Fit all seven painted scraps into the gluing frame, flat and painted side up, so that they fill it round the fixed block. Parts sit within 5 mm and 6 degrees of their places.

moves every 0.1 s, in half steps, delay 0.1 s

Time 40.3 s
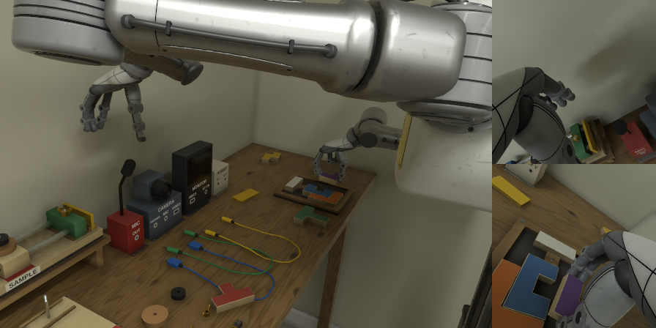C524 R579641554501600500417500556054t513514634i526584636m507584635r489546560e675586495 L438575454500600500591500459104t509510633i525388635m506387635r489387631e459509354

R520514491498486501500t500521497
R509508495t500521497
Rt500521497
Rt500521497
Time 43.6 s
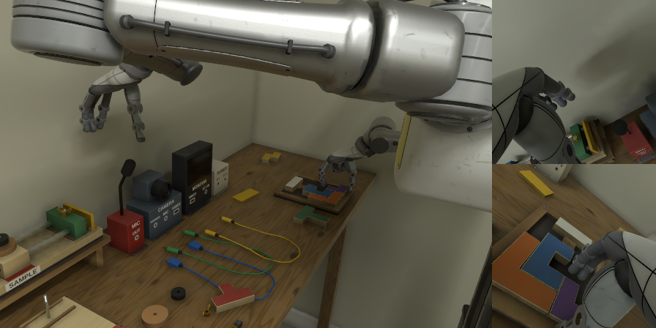C524 R582645552501600499412501547071t511506634i526594636m507594635r489545565e679581496 L437575454500600500591500459104t509510633i525388635m506387635r489387631e459509354

R458450425501458502500
R446472400500444500500r500499503
R439488389499438498500e479476563
R437496389497436499500r500500501e465486567
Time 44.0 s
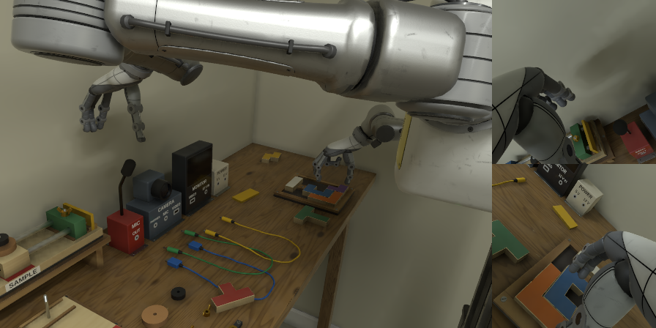C524 R572636536500600501401500517070t512508634i526594636m507594635r489544570e679574506 L438575454500600500591500459104t509510633i525388635m506387635r489387631e459509354

R437498389498436501500
R438498388498436501500
R437498386498436501500
R437498386498436501500e407522566
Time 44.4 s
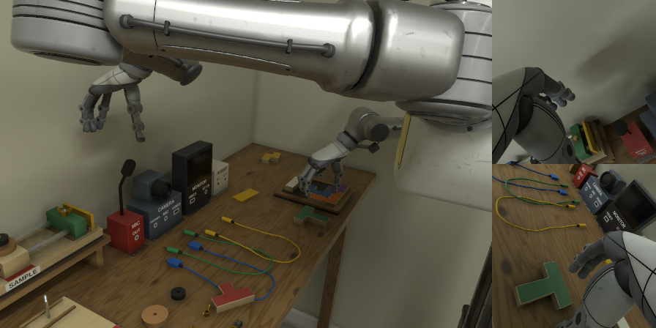C524 R559636512501600501405501470070t512508634i526594636m507594635r489544571e666575520 L437575454500600500591500459104t509510633i525388635m506387635r489387631e459509354

R437498386497436499500e394534556
R436498387496436500500e380540548
R436498387497436502500e367542539
R437498389498436501500e356546527
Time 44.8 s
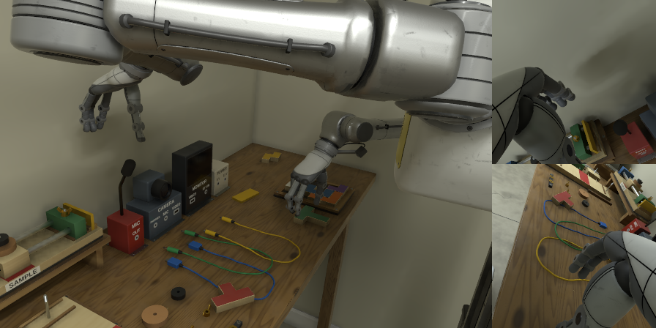C524 R545636488500600501429501430070t512508634i526594636m507594635r489544571e642583530 L437575454500600500591500459104t509510633i525388635m506387635r489387631e459509354

R437496386497436499500e345546513
R436496384497436499500e337540499
R436498387498436501500e331532486
R436498387498436501500e328524472
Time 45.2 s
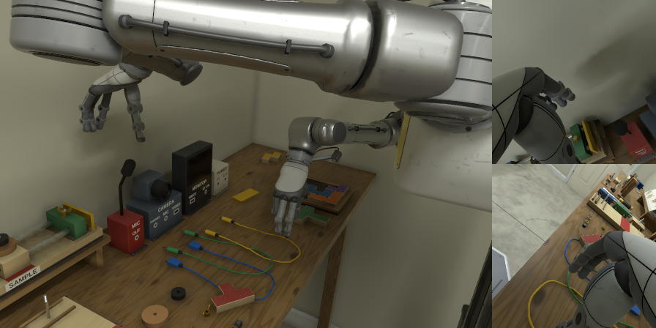C524 R532636465500600501468501405070t512508634i526594636m507594635r489544571e609592530 L437575454500600500591500459104t509510633i525388635m506387635r489387631e459509354

R437498386498436501500e327516458
R437496386500436500500e328506444
R436496387500436500500e331494430
R445506398498444501500
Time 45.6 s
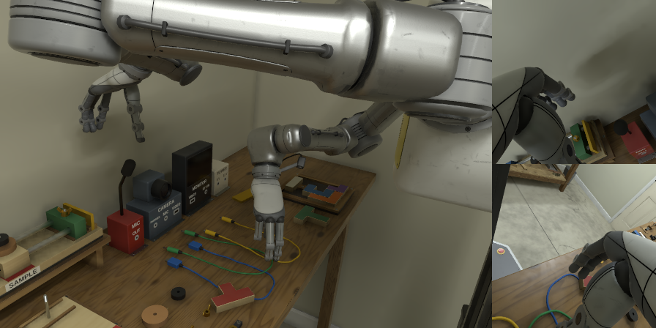C524 R518636441500600501516501401070t512508634i526594636m507594635r489544571e572593518 L437575454500600500591500459104t509510633i525388635m506387635r489387631e459509354

R457526419498456501500
R472538445498470501500
R485536467498480501500
R494524485498490501500
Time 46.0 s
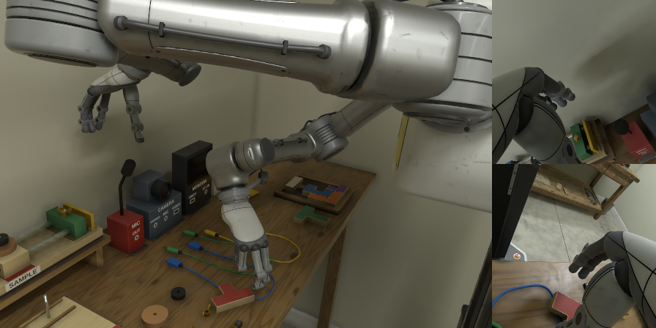C524 R509642425500600501545500411070t512508634i526594636m507594635r489544571e556592506 L437575453500600500591500459104t509510633i525388635m506387635r489387631e459509353

hold
R502500499
hold
hold
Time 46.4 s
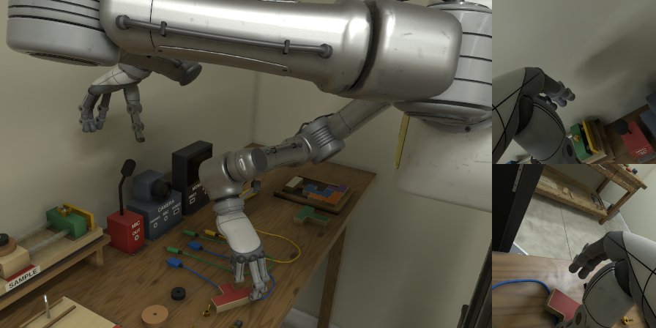C524 R509644424500600500547500412070t512508634i526594636m507594635r489544571e556593505 L437575453500600500591500458104t509510633i525388635m506387635r489387631e459509353

R503502501t500503500i500497500m500496500
R503506501t501504500i500495500m500495500
R503506501t501504500m500495500
R503506501t501504500i500495500m500495500
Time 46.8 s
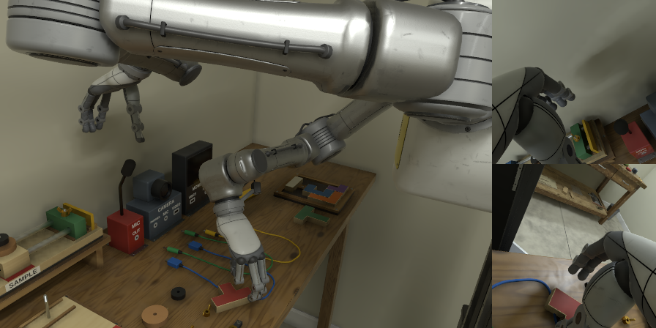C524 R509646424500600500547500412063t512511634i526590636m507590635r489544571e556593504 L437575453500600500591500459104t509510633i525388635m506387635r489387631e459509353

R503506501t501504500i500495500m500495500
R503506501t501504500i500495500m500495500
R503506501t501504500i500495500m500495500
R503508501t501504500i500495500m500495500
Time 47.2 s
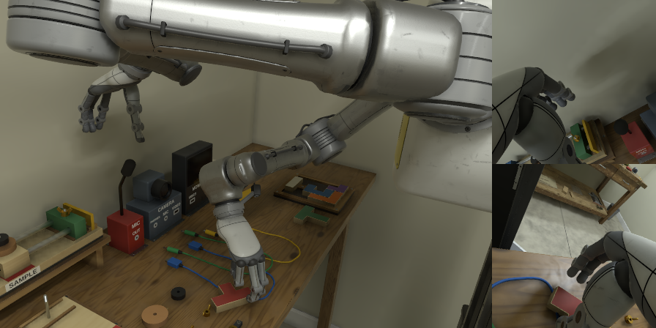C524 R509647424500600500547500412052t513515634i526584636m507584635r489544571e556593504 L437575453500600500591500458104t509510633i525388635m506387635r489387631e459509353

R503516501t501504500i500495500m500495500
R503522501t501504500i500495500m500495500
R503518501t501504500i500494500m500495500
R503510501t501504500i500494500m500495500
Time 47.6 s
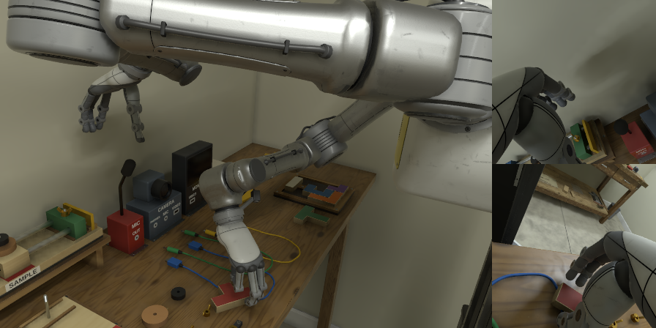C524 R509651424500600500547500412041t514520634i526578636m507578635r489544571e557594503 L437575453500600500591500458104t509510633i525388635m506387635r489387631e459509353

Rt501504500i500494500m500495500
R502500499t501504500i500494500m500495500
Rt501504500i500494500m500495500
Rt501504500i500494500m500495500
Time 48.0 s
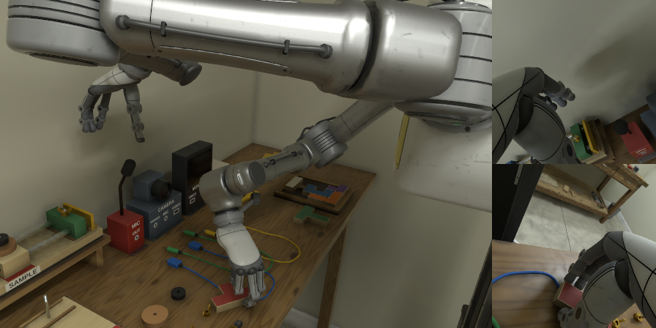C524 R509652424500600500547500412030t514525634i526570636m507572636r489544571e557595503 L437575453500600500591500458104t509510633i525388635m506387635r489387631e459509353

R503498501t501504500i500494500m500495500
Rt500499500i500499500m500494500
Rt500503499i499497499m500498499
Rt501512498i499494498m500496498r500500498
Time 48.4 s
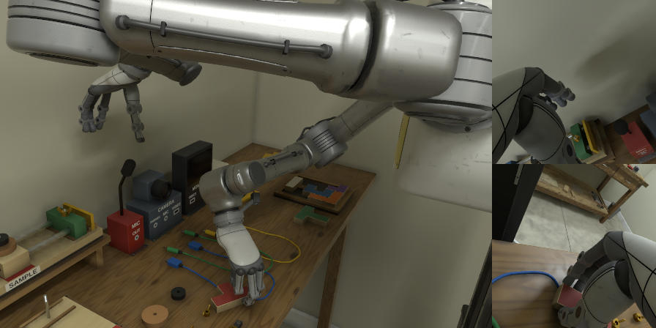C524 R509652424500600500547500412027t514524634i526567636m507567636r489544571e557595503 L437575453500600500591500458104t509510633i525388635m506387635r489387631e459509353

Rt502521495i498491497m499494496r500500497
Rt502522494i498490496m499492496r500500497
Rt502522494i498488496m499490496r500500497
Rt502521495r500500497
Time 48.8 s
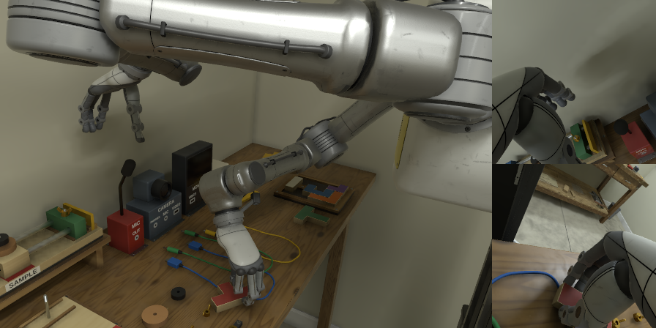C524 R509652424500600500547500412024t515527634i525567635m506568635r489544568e557595503 L437575453500600500591500458104t509510633i525388635m506387635r489387631e459509353

Rt502520495r500500497
Rt502521495r500500497
R503498501t501521494r500501497
Rt501521494r500501497
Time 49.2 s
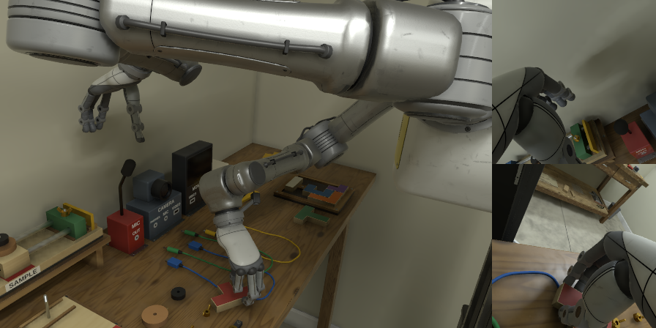C524 R509652424500600500547500412024t515527634i526566635m506567635r489544564e557595503 L437575453500600500591500458104t509510633i525388635m506387635r489387631e459509353

Rt501521494r500501497
Rt501521494r500501498
Rt501521494
Rt501521494r500502499
R503494501t501521494
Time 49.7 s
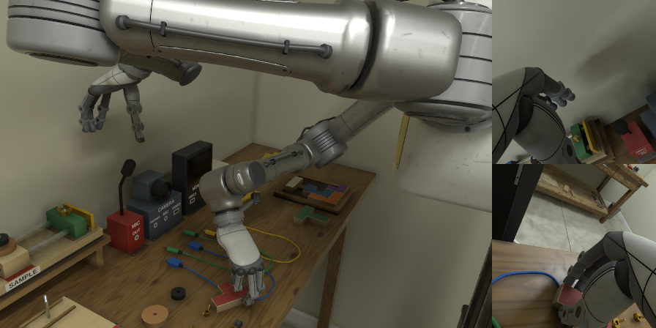C524 R509652424500600500547500412024t515527634i526566635m506567635r489546561e557595503 L437575453500600500591500458104t509510633i525388635m506387635r489387631e459509353

R503486501t501521494
R503470501t501521494
R504454502t501521494
R509442520500504500500t501521494
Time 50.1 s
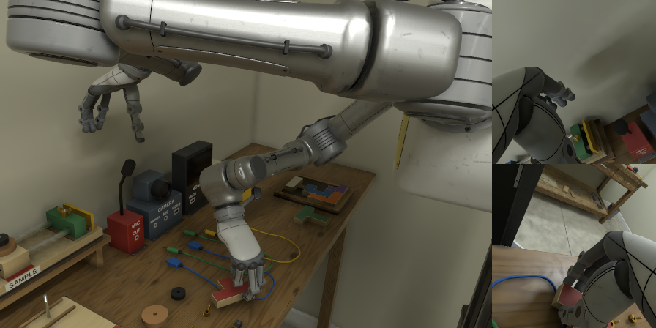C524 R509646424500600500547500412024t515527634i526566635m506567635r489547560e556593505 L437575453500600500591500458104t509510633i525388635m506387635r489387631e459509353

R521434548500512500500t501521494
R532446574500518500500t501521494
R540472595500522500500t501521494e573492573
R543492605501524497500t500521494e588492571
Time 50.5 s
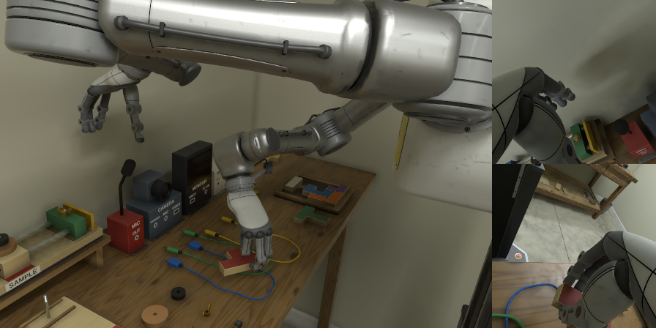C524 R514636439499600500536500407024t515527634i526566635m506567635r489547560e567590519 L437575453500600500591500458104t509510633i525388635m506387635r489387631e459509353

R545498604501526497500t500521494
R542500603500526500500t500521494
R541500601500524500500t500521494
R541500601502524499500t500521494
